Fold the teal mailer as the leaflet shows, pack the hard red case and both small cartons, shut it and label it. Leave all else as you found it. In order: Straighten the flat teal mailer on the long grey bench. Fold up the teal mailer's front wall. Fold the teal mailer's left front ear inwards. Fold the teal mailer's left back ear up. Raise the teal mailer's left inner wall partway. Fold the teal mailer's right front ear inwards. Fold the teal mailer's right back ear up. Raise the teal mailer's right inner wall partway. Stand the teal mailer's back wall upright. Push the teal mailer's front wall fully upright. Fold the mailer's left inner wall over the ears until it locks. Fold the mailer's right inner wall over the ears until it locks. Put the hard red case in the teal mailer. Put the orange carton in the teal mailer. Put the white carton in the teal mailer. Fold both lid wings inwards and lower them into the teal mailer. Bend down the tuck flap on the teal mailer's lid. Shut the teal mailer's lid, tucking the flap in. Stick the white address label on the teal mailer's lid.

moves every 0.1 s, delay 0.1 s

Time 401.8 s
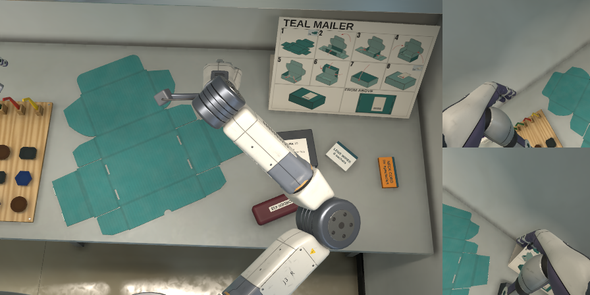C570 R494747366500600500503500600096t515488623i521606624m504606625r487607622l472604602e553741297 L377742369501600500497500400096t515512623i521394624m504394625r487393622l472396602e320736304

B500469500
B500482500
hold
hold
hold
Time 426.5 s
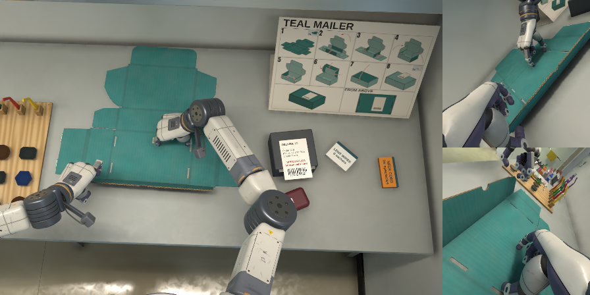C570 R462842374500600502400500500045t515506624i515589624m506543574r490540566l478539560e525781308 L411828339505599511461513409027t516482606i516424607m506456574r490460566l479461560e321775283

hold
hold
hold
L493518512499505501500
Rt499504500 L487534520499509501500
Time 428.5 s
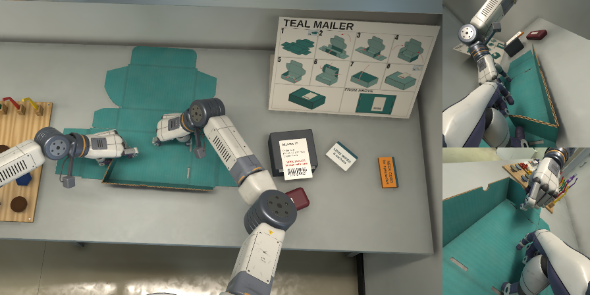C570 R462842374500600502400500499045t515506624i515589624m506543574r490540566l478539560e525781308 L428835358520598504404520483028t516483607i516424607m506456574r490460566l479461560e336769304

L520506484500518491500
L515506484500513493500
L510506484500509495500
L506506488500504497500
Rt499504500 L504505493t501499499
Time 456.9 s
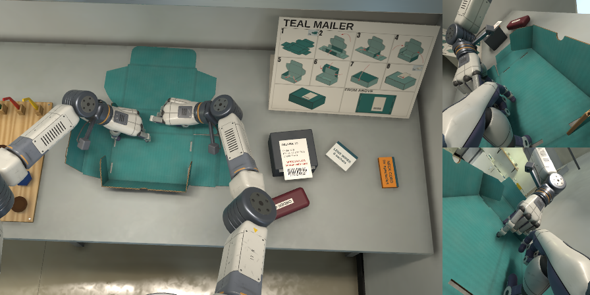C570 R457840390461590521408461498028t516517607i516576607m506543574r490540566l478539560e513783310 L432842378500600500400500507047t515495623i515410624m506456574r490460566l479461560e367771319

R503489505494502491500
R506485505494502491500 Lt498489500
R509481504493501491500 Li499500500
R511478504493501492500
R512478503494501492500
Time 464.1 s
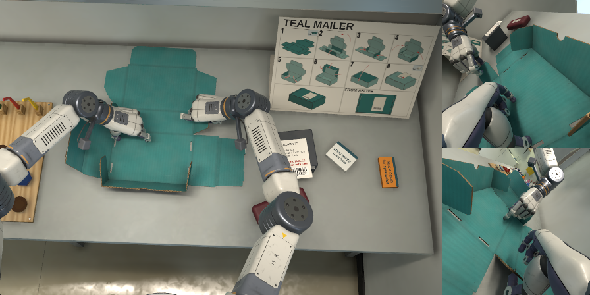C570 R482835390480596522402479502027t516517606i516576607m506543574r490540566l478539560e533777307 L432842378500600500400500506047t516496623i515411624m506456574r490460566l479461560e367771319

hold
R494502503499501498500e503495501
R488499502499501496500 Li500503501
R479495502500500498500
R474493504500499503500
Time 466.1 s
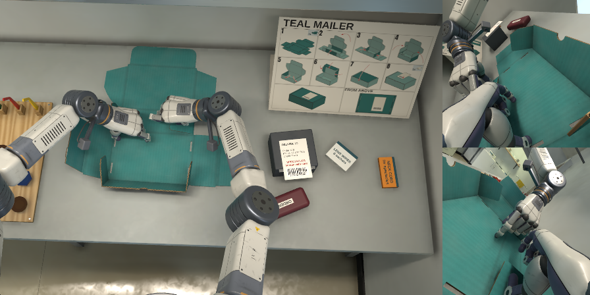C570 R458838390467593517406467501027t516517606i516576607m506543574r490540566l478539560e516780311 L432842378500600500400500506047t516496623i515411624m506456574r490460566l479461560e367771318

R508481504494501491500
R510477505494501491500
R512478503494501492500
R520482496495500495500
R530487487496500498500
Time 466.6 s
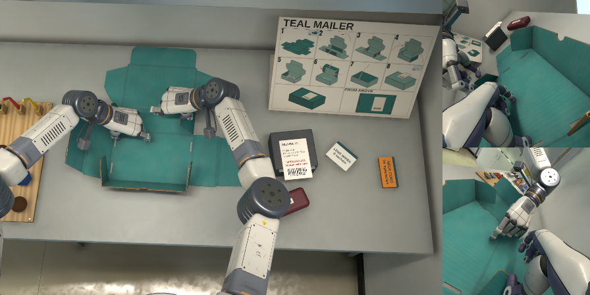C570 R462828390480597510402479505027t517517606i516576607m506543574r490540566l478539560e521772314 L432842378501600500400501507047t515496623i515411624m506456574r490460566l479461560e367772318

R541495480497500501500 Li500503500
R545501477e547501476
R547506475497500501500
R546507475497500501500
R546506475497500501500
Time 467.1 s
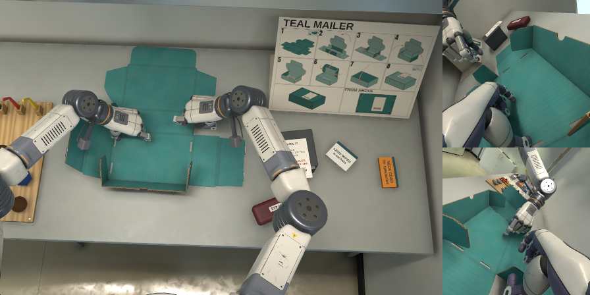C570 R481824379481598506402481506027t517517606i516576607m506543574r490540566l478539560e542771304 L432842378500600500400500507047t516496623i515411624m506456574r490460566l479461560e367771318

R547506476497500501500
R547507476e532497472
R545512476497500501500e528497473
R536525481
R526538488497499500500
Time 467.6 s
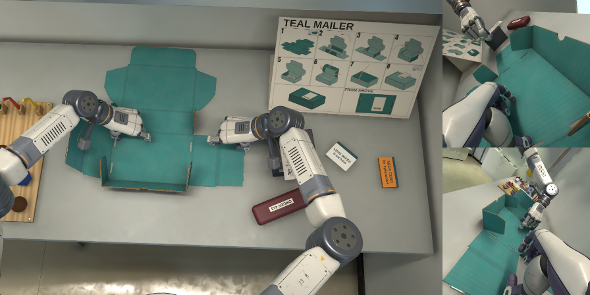C570 R503826365480598503402480507027t517517606i516576607m506543574r490540566l478539560e559771290 L432842378500600500400500507047t515496623i515411624m506456574r490460566l479461560e367771318

R514541496498499500500
R506534501
R501521503
R500510504
hold
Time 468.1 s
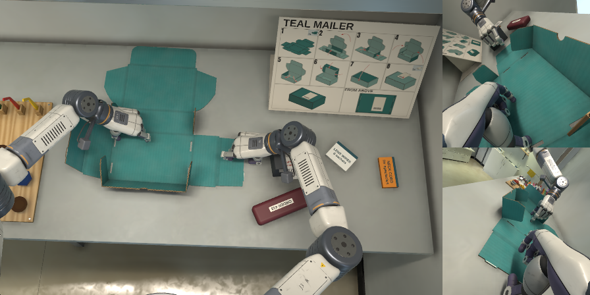C570 R510841360479598501402479506027t517517606i516576607m506543574r490540566l478539560e558777287 L432842378500600500400500507047t516496623i515411624m506456574r490460566l479461560e367771318

hold
hold
R499511504
R497518504
R495519503499501500500
R495513504
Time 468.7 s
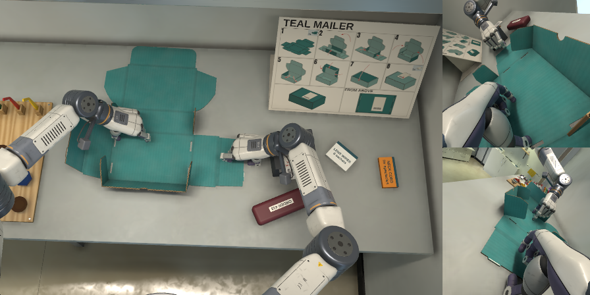C570 R509844360479598501402479506027t517517606i516576607m506543574r490540566l478539560e557778287 L432842378500600500400500507047t515496623i515411624m506456574r490460566l479461560e367771318

R495508504
R493507504t499500500 Li500503501
R491506504
R490506504
hold
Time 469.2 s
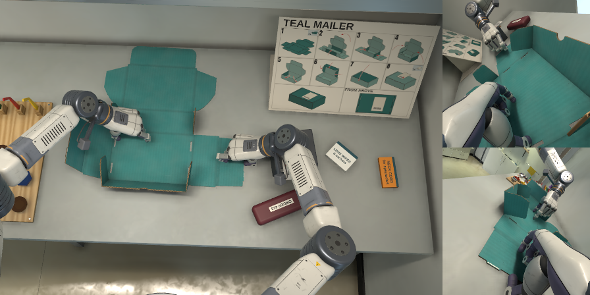C570 R507845361480598502402480507028t516516607i516576607m506543574r490540566l478539560e556779288 L432842378500600500400500507047t515496623i515411624m506456574r490460566l479461560e367771318

R494506503499499501500
R494503503t499503499e500498502
R494499503
R493494503
R492489504t500504498
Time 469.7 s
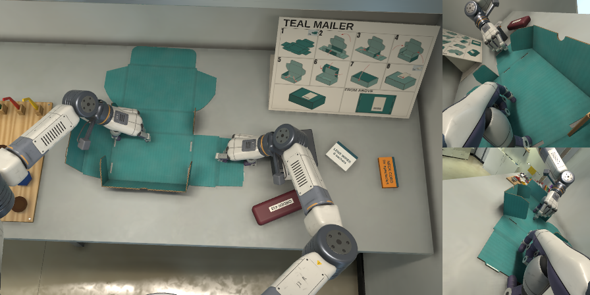C570 R506844361480598501402480507030t516515608i516576607m506543574r490540566l478539560e557778288 L433842378500600500400500506047t516496623i515411624m506456574r490460566l479461560e366772318

R490486504t500505498
R488486504
R484486504t499506497
R481486504
R477485504t499507496 Li500502500
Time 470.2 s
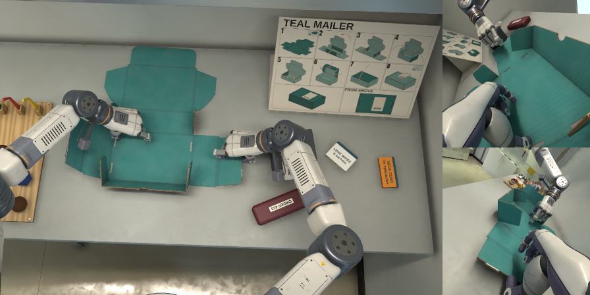C570 R505837361481598502402480507030t517515607i516576607m506543574r490540566l478539560e558776288 L433842378500600500400500507047t516496624i515411624m506456574r490460566l479461560e366772318

R474488504 Li500501500
R478496504t499506497
R486504504
Rt499500500
Rt499497501
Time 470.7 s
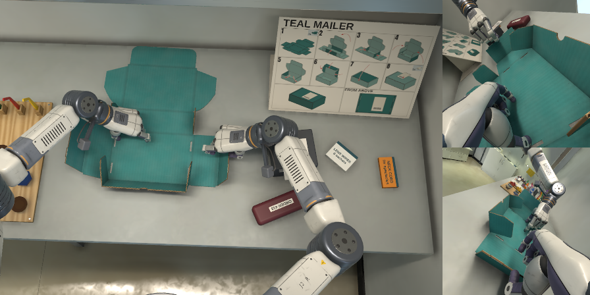C570 R498830361480598502402480507021t516524604i516576607m506543574r490540566l478539560e558774289 L432842378500600500400500506047t515495623i515410624m506456574r490460566l479461560e367772319

Rt499496502 Li500502501
Rt499495502
Rt499495502
Rt499495502
hold
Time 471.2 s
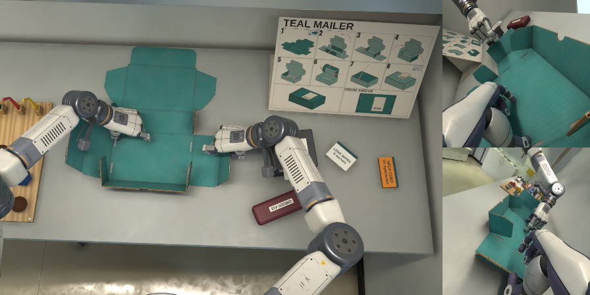C570 R498830361480598502402480507026t516519606i516576607m506543574r490540566l478539560e558774289 L432842378500600501400500506047t515495623i515411624m506456574r490460566l479461560e367772318

hold
R506514503
R516518502 Li501502501
R521521502t500501500e502503495
R520520502e501502497
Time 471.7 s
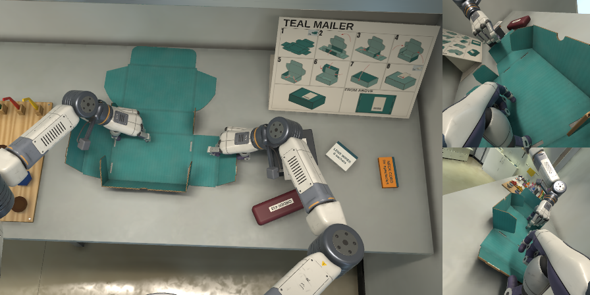C570 R503834361480598501402480507029t515515607i516576607m506543574r490540566l478539560e559775288 L432842378500600500400500506047t516496623i515411624m506456574r490460566l479461560e366772318

R516524503t500502499
R509529502t500501499
R497524504
R488512505 Li500503500
R485498505500500499500
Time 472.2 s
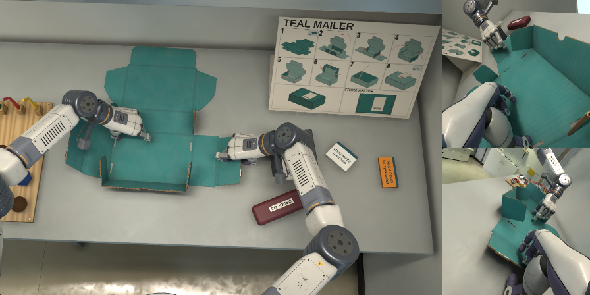C570 R505843361479598501402479507027t516517606i516576607m506543574r490540566l478539560e556778288 L432842378500600500400500506047t516495623i516410624m506456574r490460566l479461560e366771318

R488490504500500498500
R488484505499500496500
R483484505499500495500t500497502i500503502 Li499503501
R478487506499500495500
R477493507499500495500t499495504i499505505
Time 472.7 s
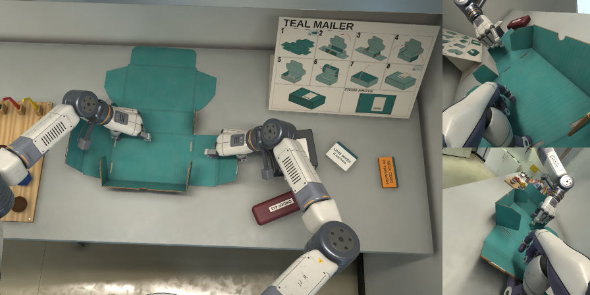C570 R497836361486599501401486507031t516515608i516578609m506543574r490540566l478539560e557775290 L432842378500600500400500506047t516496623i515411624m506456574r490460566l479461560e367771318

R476490507499500495500t499494505i499504504e494490512
R474483507499500495500t498494507i499505507e495487513
R471478506499500495500t498493508i500504506e494485515
R468479506499500494500t497497506i500504506
R467480507499500494500t498499506i500503505
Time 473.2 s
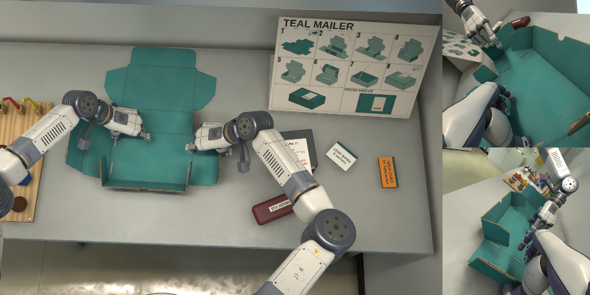C570 R486828362494600500400494507046t514503617i515585617m506543574r490540566l478539560e554770295 L432842378500600500400500507047t515496623i515411624m506456574r490460566l479461560e367772318

R465482507499500494500t498505504i500503505
R464486507t501506505i500502505
R463490507t502509503i500501503
R465496507500500502500 Li500503500
R468499506500500504500t501506500
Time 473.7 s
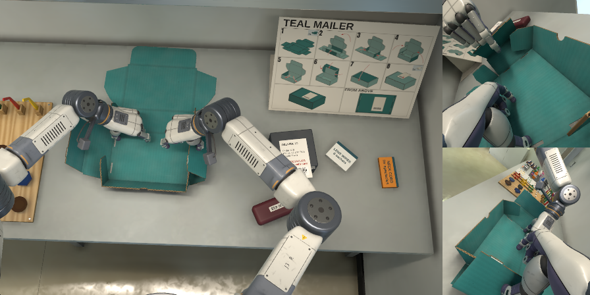C570 R469819363500600500400500507047t515505623i515589624m506543574r490540566l478539560e547766304 L432842378500600500400500507047t515496623i515411624m506456574r490460566l479461560e367772318

R473503506500500505500e487505506
R480503506500500505500t499502500e491503504
R496491504499500504500t500501500e502496500
R515477503t499500500
R530468503
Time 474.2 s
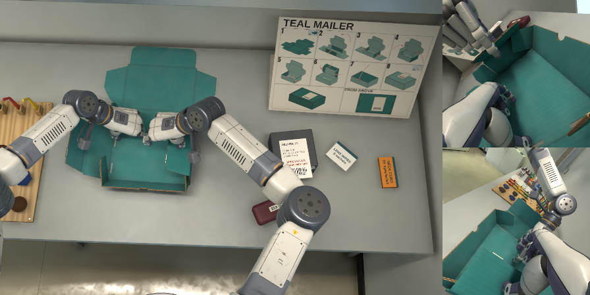C570 R460815364494600500400494507044t514508623i515589624m506543574r490540566l478539560e541767307 L432842378500600500400500506047t515496623i515411624m506456574r490460566l479461560e367771319

R535470502t500499500 L499519500
R530473503t500499500 L499507500
R520479505500500500500t500500499i500497495 L501495497i500503501
R512492520504500498500t501506492i501488483 L513492484503500500500e480493497
R507505533509500495500t501509484i501489484 L524493469507500499500t501500500i501500500e475492495
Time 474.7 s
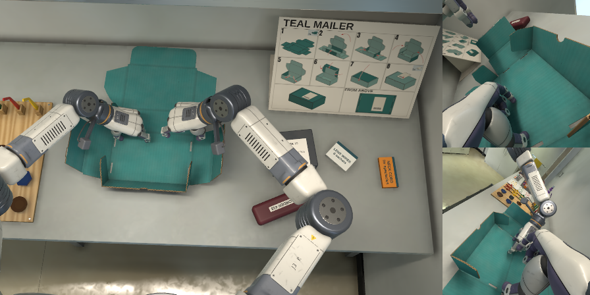C570 R473802365493600501401493507043t514507623i515586622m506543574r490540566l478539560e551761302 L433841377500600499400500507037t514486623i515413624m506456574r490460566l479461560e365771318

R505513542513501494500t501508485i501491489 L523501467508501499500t501508500i500498500
R504516545514501494500t501508490i501491497e480499514 L512509479506500499500t501510500
R505520548514501494500t502509497i501495500e479501513 L504519492503500499500i500498500
R505523547514501494500t501505499i501495500e478503513 L501523499
R504533539512501494500i500497500 L499522500t498502500
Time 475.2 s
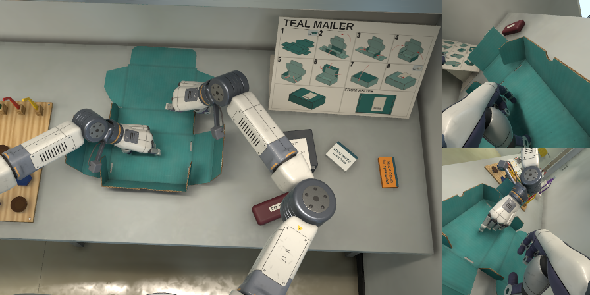C570 R476808387503598521400501508021t517521607i517571608m506543574r490540566l478539560e543760308 L441842367501599510400501507046t515495623i515412624m506456574r490460566l479461560e358770316

R503542530509501496500t500501500i500497500 Lt497501500
R502544519 Lt497500500i500497500
R501535510502500499500t500504500
R500520505t500503499i501496499l501500499 Li501496500
Rt500503500i500499500l501500500 Li501495500
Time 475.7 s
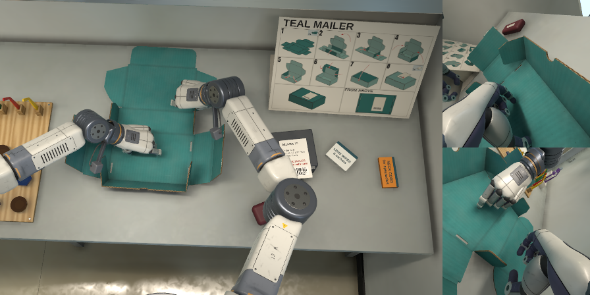C570 R477824396508594532401505509015t517525606i517567608m506543574r490540566l479539560e534767311 L441842367501599511400500506047t514496623i514413624m506456574r490460566l479461560e359770316

R500504504t500503499i500496499m500500499r500500499l500500499
R500504503t500500501i499502500m500500501r500500501l500500501 Li501495500
Rm500500501
R502510503i500502500m500500501r500500501 Li501494501
R504522504
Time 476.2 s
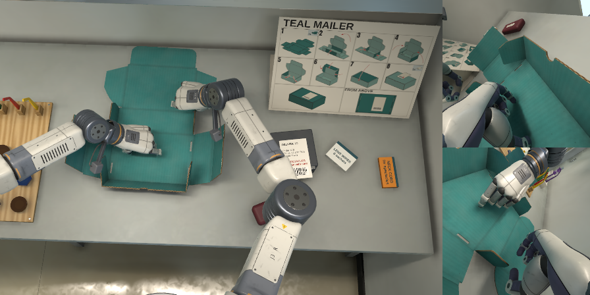C570 R477824396508594532401505509014t517526607i517567608m506543575r490540566l479539560e534767311 L441842367500599511400500506047t514496623i515413623m506456574r490460566l479461560e359770316

R504530504t500500499l500500499 Li501493501
R502531504 Lt497500499
R500525503
Li502492500
R501506504 Lt498500500
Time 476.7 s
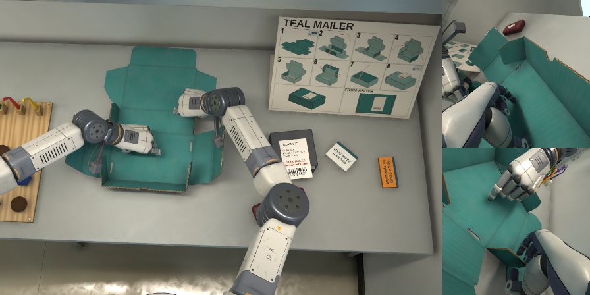C570 R478835396508594532401505509014t517526606i517567607m506543575r490540566l479539559e531773310 L441842367502599510400501506047t514496622i515412624m506456574r490460566l479461560e358771316

Li502492499
Rt500505500i500495500 Lt498500501
hold
Rt501504500 L498521500499501501500i501492500
Rt501502500i501495500
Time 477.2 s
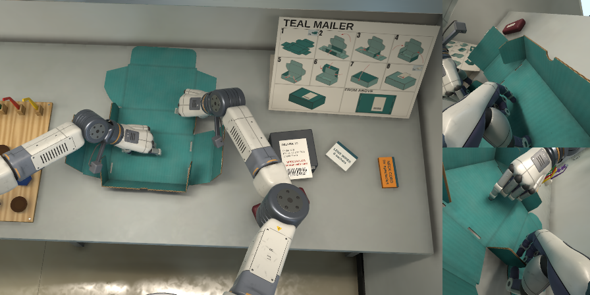C570 R478836396508594532401505509008t517531606i518563608m506543575r490540566l479539559e531773310 L441842367501599511400500506046t515495623i515412624m506456574r490460566l479461560e358770316

Ri501495500 Lt497501500
Rt500497500 Li501491500
Ri500495500
Ri500495500
Ri500495500 Lt497502501
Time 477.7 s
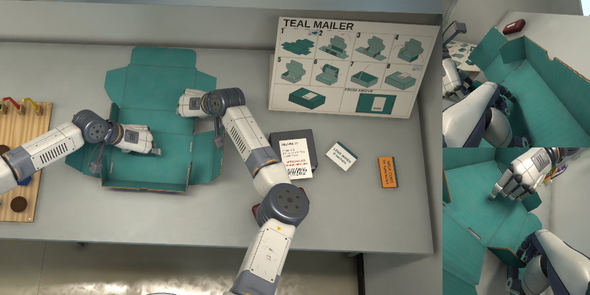C570 R478835396508594532401505509006t518529606i519556608m506543575r490540566l479539559e531773310 L441842367501599511400501506046t515495623i515411624m506456574r490460566l479461560e358770316

Ri501495500
Rt500502500i500499499
Rt500507498i501495497m500500498r500500498l500500499 Lt498500500i500495499
Rt500505500i500498500m500501500r500500499l501500500 Lt498500500
Rt500504501 Li500495499
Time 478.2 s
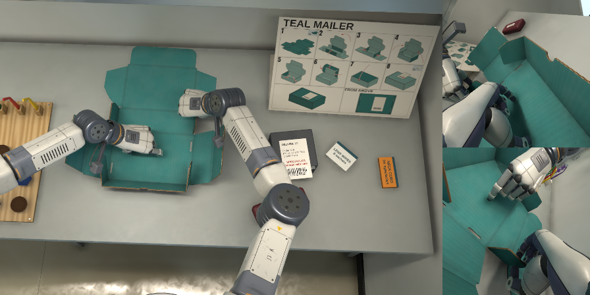C570 R479835396508594532401505509000t518532605i519552606m506543574r490540566l478539559e531773310 L441842367501599511400500506049t514496623i515408624m506456574r490460566l479461560e359770316

Rt500500501i500501501m500500501r500500501 Li500497500
Rt501506498i501495497m500500499r500500499l500500499
Rt501513493i502489492m500500497r500500497l500500498 Li500498500
Rt502516491i503486490m500500497 Li500499500
R499502502m500500497r500500497l501500497
R498499499499500500500m500500497r500500497 Li501500501
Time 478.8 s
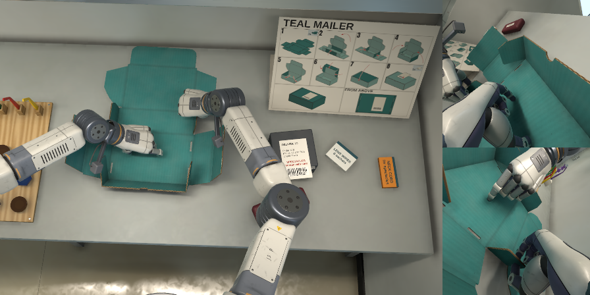C570 R478835396508594532401505509000t518536606i520551607m506544571r490540563l479539557e531773310 L441842367500599511400499506049t514496623i515408624m506456574r490460566l479461560e359770317

R497496495500500500500t501514492m500500497l501501498e512494497 Li501501501
R498494490502500500500m500500497r500500497l500500498
R499494486504500499500i503486490m500500497l500500498 Li500501501
R500495481506500499500 Li500502501
R499497478507500499500m500500497r500501498l500501498 Lt498500501
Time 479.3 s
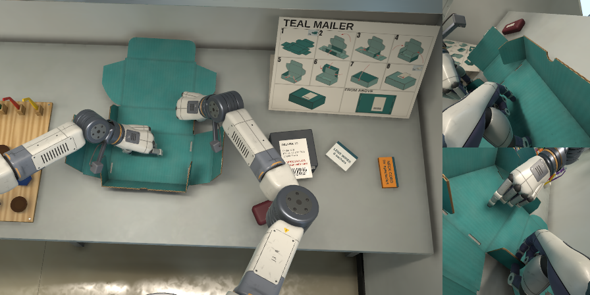C570 R477832391508593537401505509000t518536606i519551607m507544567r491540559l479539554e540771306 L441842367501599511400500506049t515497623i515408624m506456574r490460566l479461560e359770316

R499500475509500500500 Li500502500
R499503475511500499500m500500497r499501498 Li500503500
R500507475512500499500
R499511477512500499500m500501498r499501499l500501499 Lt499498500
R499514479511500499500 Lt499497500
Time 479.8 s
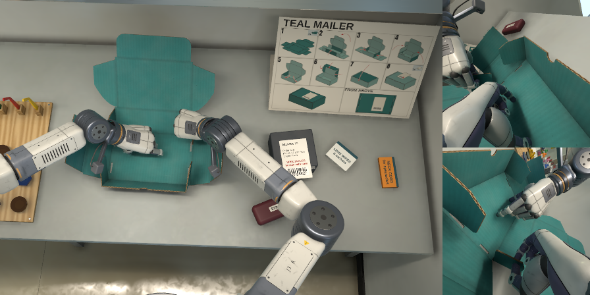C570 R476830380509584554401504510000t517536606i519551607m507544564r490541557l479540552e552772296 L442842367501599511400500507050t514498624i515410624m506456574r490460566l479461560e359770317

R499515482511500499500
R500516486510501499500r500501499l500501499 Lt499497501i501503501
R500515490509501499500
R501513493508500499500e504514485 Lt500497501
R501513496506500499500e502512488 Li501504500
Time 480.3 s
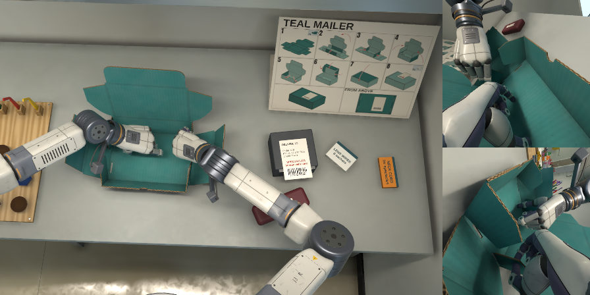C570 R475834373510572568401504511000t517536606i519551607m507545563r490542556l478542551e556780288 L442842367501599511400500506050t514497624i515410624m506456574r490460566l479461560e359770317

R501514499504500499500e500510491 Lt500496500
R501514502 L495513501t501493496i501510489
R502512504500501500500 L495496501t502488487i501513484
R503510504 L493478500497500499500t502488484i501512485
L491459498495500498500t502492486i500502492
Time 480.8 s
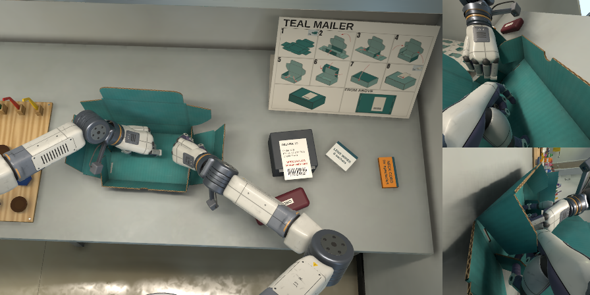C570 R475836372510568573401503510000t516536605i520550607m507545563r490542556l478542551e556783285 L440841367499600510400499507034t515488617i516422612m506456574r490460566l479461560e357768316

L485455489492500498500i500501498e478478498
L480458481492500498500t500495499i501505499m500500499r500500499l500499499e471478493
L475470473494500496500t500500499i500501500m500500501r499500500l500499500e463487484
L471484464496501492500m500500501r499500500e454496473
Rt504514493r500501500 L472499464498501492500t500501500m500500501r500500501e458505470
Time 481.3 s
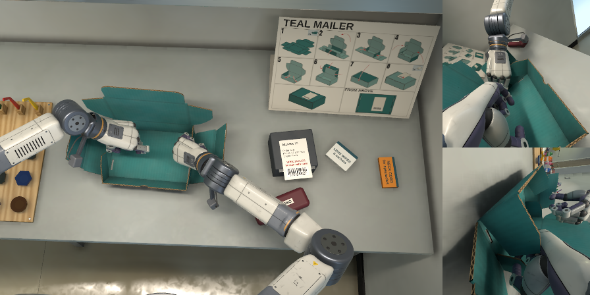C570 R476837372510568573401503511000t516536605i519550607m507545563r490542556l478542551e556783285 L433823360503600501400503506025t516481607i517426607m506456574r490460566l479461559e345761314

L480511473498500494500e472509476
L491516491499500497500e491511489
L498516511e505509501
L503514523e515509509
L506514527t499500500e520508512
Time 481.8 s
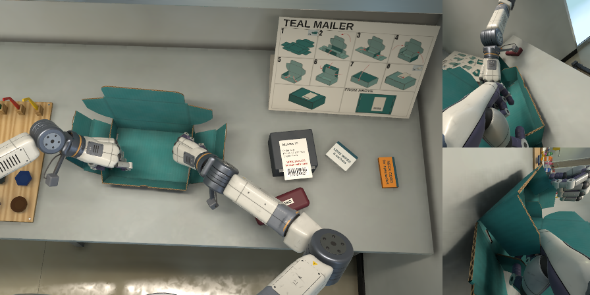C570 R476836372510568573401503511000t516536605i519550607m507545563r490543556l478542551e556783285 L425826350512599499401512507027t516482607i516424607m506456575r490460566l479460560e334764305

R501506501503500499500 L506514521499500500500t499501500
R501506500510500499500 L504511512
R501508500516500498500 L501507504t501502500
R501511500519500498500 L500506501t503502500
R501511501517501498500
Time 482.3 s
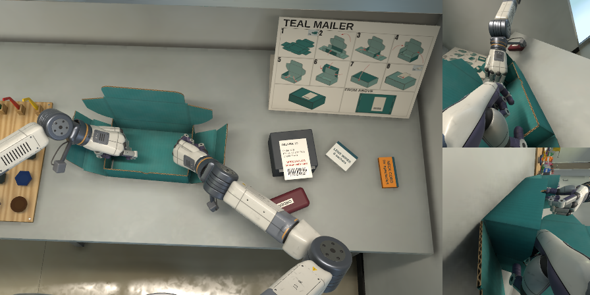C570 R475836372510556582401502511000t516536605i520550607m507545563r490543556l478542551e554792277 L427829358512599498401512507027t514482606i516424607m506456575r490460566l479460560e341766309

R502509503513501499500
R502508505510501498500 Lt503502500
R503509506511500498500
R504510506510500498500 Lt504502500
hold
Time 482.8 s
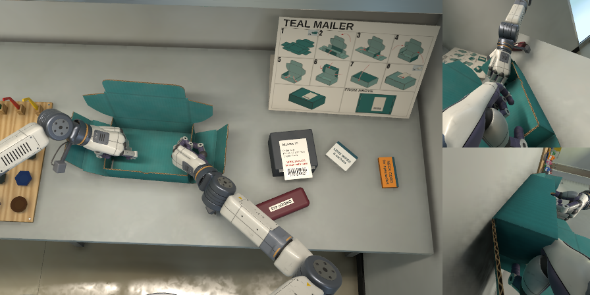C570 R475835373511543590401501512000t518536606i520550607m506546562r490543556l478542551e551798272 L427829358512599499401512507027t515482606i516424607m506456575r490460566l479460560e341766309

R504512505
hold
Lt504502500
L500503501
L500492501t504503501
L498477502
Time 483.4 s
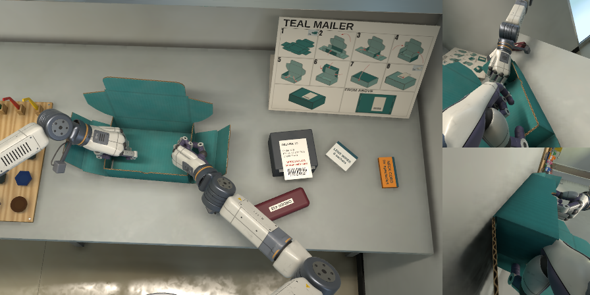C570 R475835374512542590401502512000t518536606i520550607m506546562r490543556l478542551e550799272 L427829358512599499401512507027t516482606i516424607m506456575r490460566l479460560e341766309

L492461506500500497500t500501500
L483454508499500494500t497499499e483482494
L468458513499501491500t497498499
L457467517499501488500
L448479519498501487500
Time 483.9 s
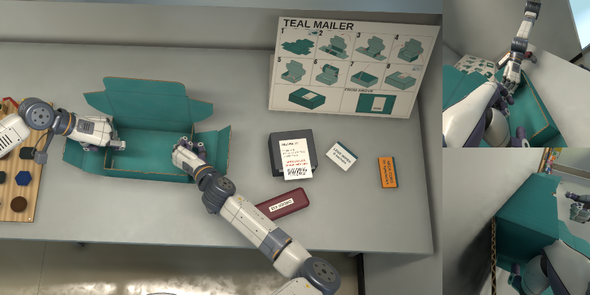C570 R475835374512542590401502512000t518536606i520550607m506546562r490543556l478542551e551799272 L418810360520598498402520508028t517483606i516424607m506456575r490460566l479460560e332760305

L445489519498501486500
L444501518498501486500e491508488
L445510517498500487500e496509492
L454513514498500490500e501508497
L467511510499500493500e503507501
